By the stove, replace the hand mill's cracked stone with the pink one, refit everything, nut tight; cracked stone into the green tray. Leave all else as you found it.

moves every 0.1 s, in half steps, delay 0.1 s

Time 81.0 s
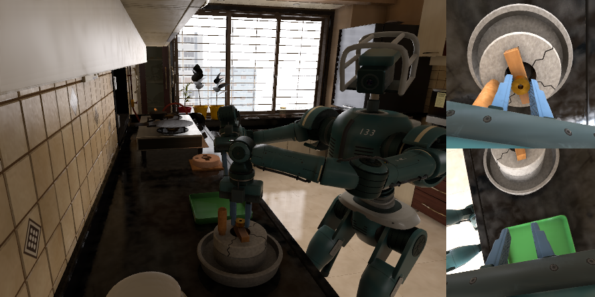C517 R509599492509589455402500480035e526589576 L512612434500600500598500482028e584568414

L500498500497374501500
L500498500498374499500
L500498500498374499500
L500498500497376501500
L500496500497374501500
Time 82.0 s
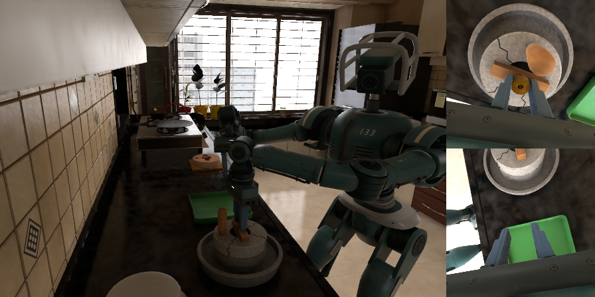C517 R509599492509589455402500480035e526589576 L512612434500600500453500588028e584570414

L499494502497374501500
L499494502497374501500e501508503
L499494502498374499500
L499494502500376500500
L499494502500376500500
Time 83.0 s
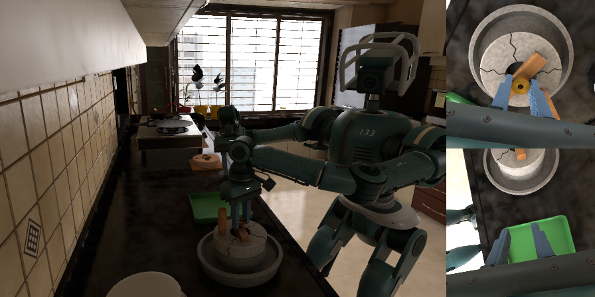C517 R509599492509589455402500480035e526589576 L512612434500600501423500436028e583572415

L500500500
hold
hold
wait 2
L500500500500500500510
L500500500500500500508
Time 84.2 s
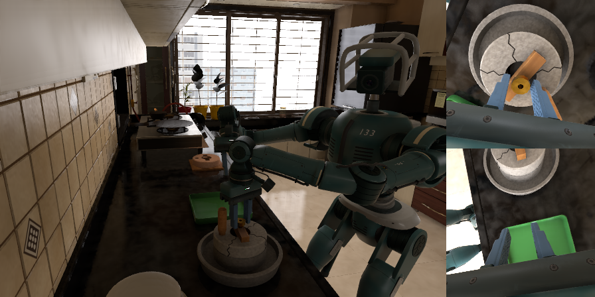C517 R509599492509589455402500480035e526589576 L512612434500600500412500453036e583572415

L499498502500616500500
L500502500500616500500
L500502500500618500500
L500500500500618500500
L500500500502618501500
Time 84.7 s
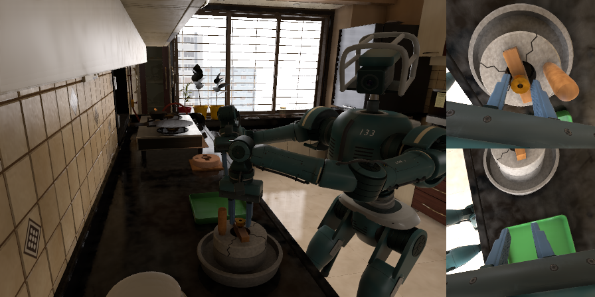C517 R509599492509589455402500480035e526589576 L512612434500600500410500544036e583570415

L501500498503618499500
L500500500501618498500
L500500500500618500500
L500502500500618500500
L500500500502616501500
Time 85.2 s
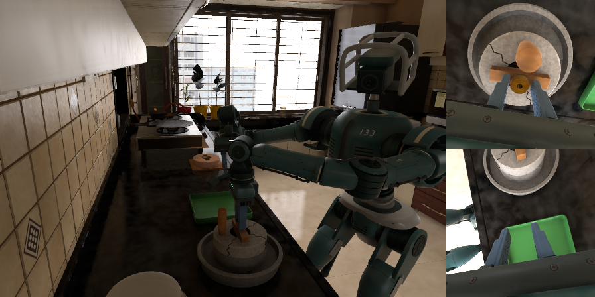C517 R509599492509589455402500480035e526589576 L512612434500600500504500600036e584569414

L500500500502616501500
L500500500500618500500
L500500500500618500500
L500500500501618498500
L500500500501616498500
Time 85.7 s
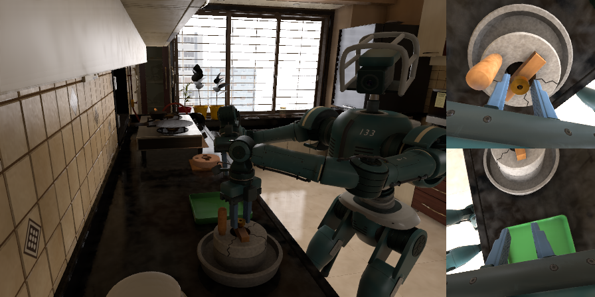C517 R509599492509589455402500480035e526589576 L512612434500600500589500546036e584568414

L500500500500618500500
L500500500502618501500
L500500500503618499500
L500500500501616498500
L500500500500596500464
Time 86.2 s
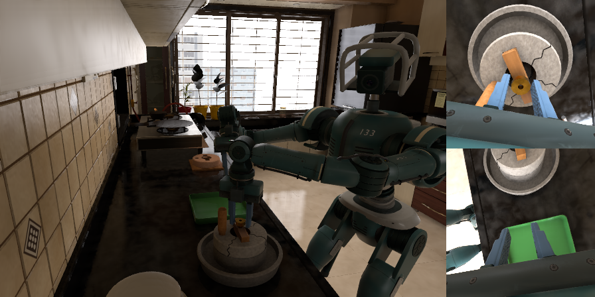C517 R509599492509589455402500480035e526589576 L512612434500600500584500445036e584567414

L500500500500552500500
L500500500500516500500
hold
hold
hold
L499500502500478500500
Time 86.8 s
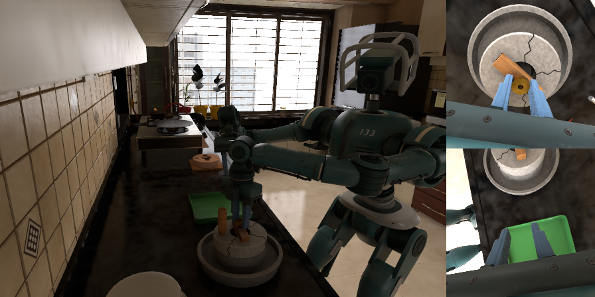C517 R509599492509589455402500480035e526589576 L512612434500600500569500427028e584567414

L499500502500436500500
L499500502500400500500e500510500
L500498500499384502500
L500500500497382501500
L500500500498382499500
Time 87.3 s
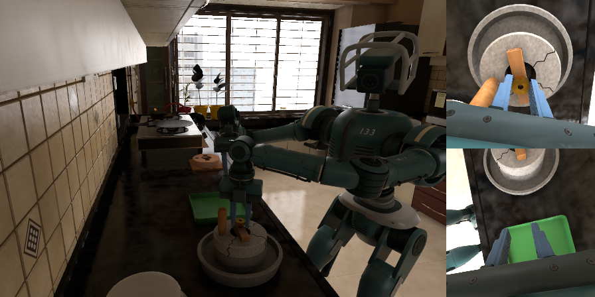C517 R509599492509589455402500480035e526589576 L512612434500600500600500500028e584568414

L500500500500384500500
L500498500500384500500
L500498500500384500500
L500498500500382500500
L500498500498382499500
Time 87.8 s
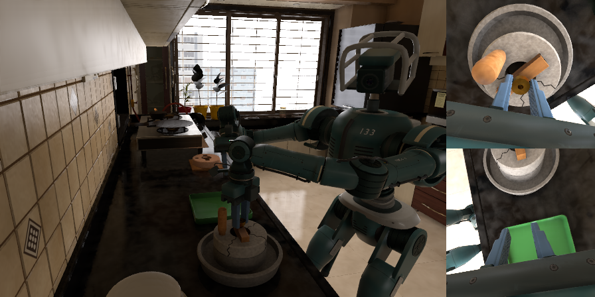C517 R509599492509589455402500480035e526589576 L512612434500600500550500587027e584569414

L500498500498382499500
L500496500497384501500
L500496500497384501500
L501496503497384501500
L501496503497384501500
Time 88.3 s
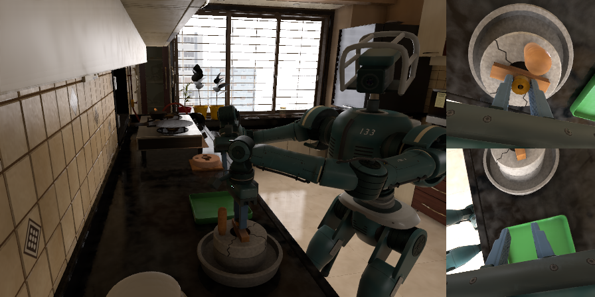C517 R509599492509589455402500480035e526589576 L512612434500600500450500587027e584569414

L501494503500384500500
L499494502500384500500
L499494502498384499500
L499494502498382499500
L499494502497384501500e501508503
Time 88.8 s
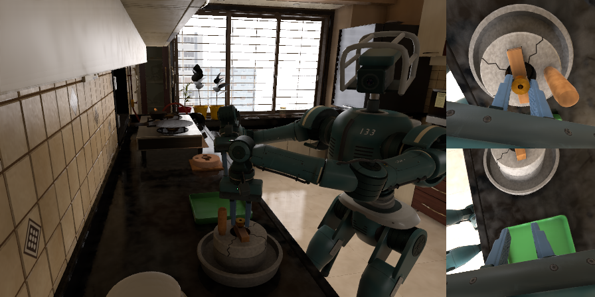C517 R509599492509589455402500480035e526589576 L512612434500600500401500510027e584570415

L499494502497384501500
L499494502500404500500
L499494502500448500500
L499498502500484500500
hold
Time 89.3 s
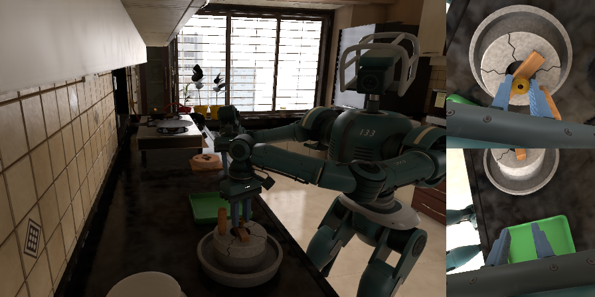C517 R509598492509589455402500480035e526590576 L512611434500600500421500439027e583571415

hold
L500480500499508502500
R501498498 L503458495497516501500
R501486487 L513440473490532501500
R501476470 L522440448486548501500
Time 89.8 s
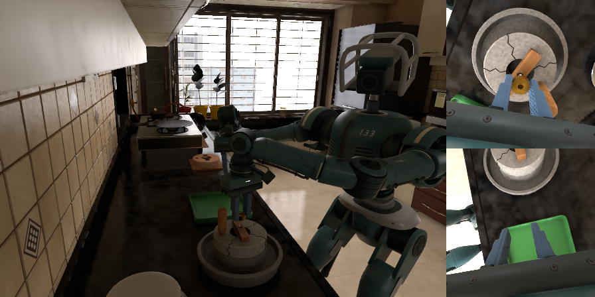C517 R509598491509589455402500480035e525589575 L513604432499600497414498449027e584567414

R502484439 L534454423483560502500e542460441
R503498412 L542474409483564502500
R506512396500498500500 L545490404483566502500
R505522393 L545498404483566502500
R505526393 L547500405482566504500
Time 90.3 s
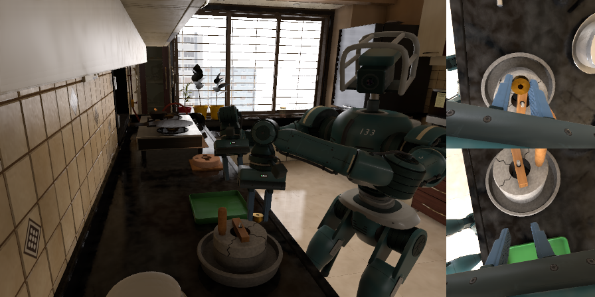C517 R510597472510589456402500479035e523587560 L523597412492598484400492499027e594562401

R503526392500500500500 L547502405482564504500
R505526393 L544504405483564502500
R504526399 L541504406483564502500
R502518419499498502500 L542500409483564502500
R501510441 L542498413482562504500
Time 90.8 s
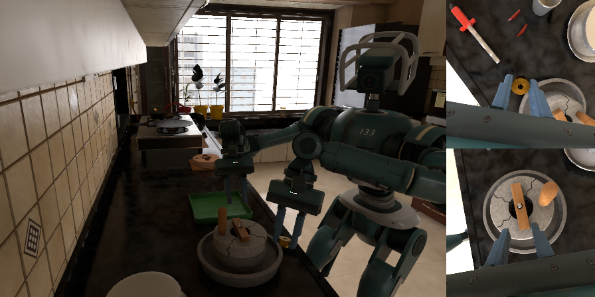C517 R511604445510589456402501479035e524585537 L535598387478595477417494555027e615564385

R501504470 L534494432485550503500
L524494454490536501500e543514485
L510496478496518500500e522510494
hold
hold
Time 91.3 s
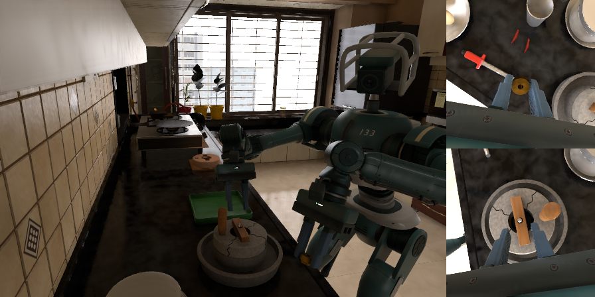C517 R511605439510589456402500478035e526584530 L541597374468592477439499580027e630566379

hold
R502520492
R503540486 L500500500
R506550481
R506544481
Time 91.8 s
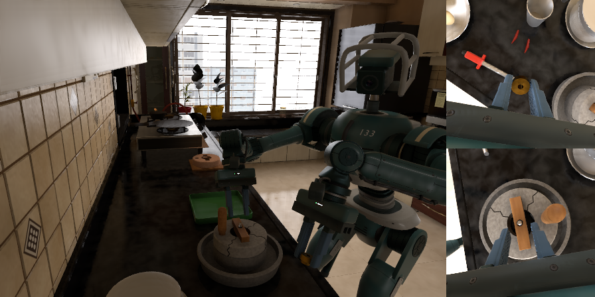C517 R512611437510589456402500478035e527587529 L541597374469592477439499579027e630566379

R505536482
R502528488
R502514492
hold
R500500500
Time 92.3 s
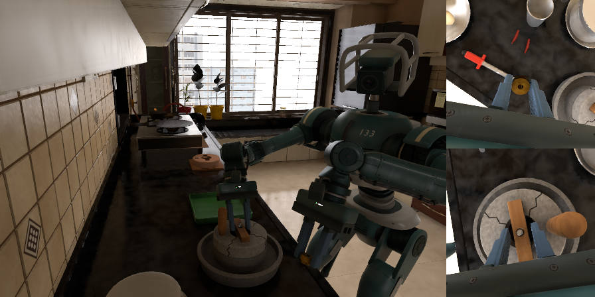C517 R513617434510589456402500478035e528589527 L541597374469592477439499579027e630566379

R500500500500500500465
hold
R500500500
hold
hold
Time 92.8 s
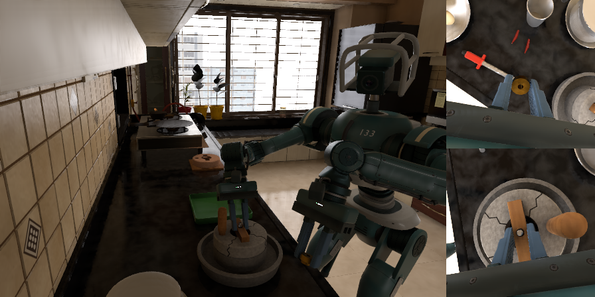C517 R513617434510589456402500478022e528589527 L541597374469592477439499579027e630566379

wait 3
R500480500
R500458500
R500440500
R503438506500502500500
R511444525500506500500e492488514
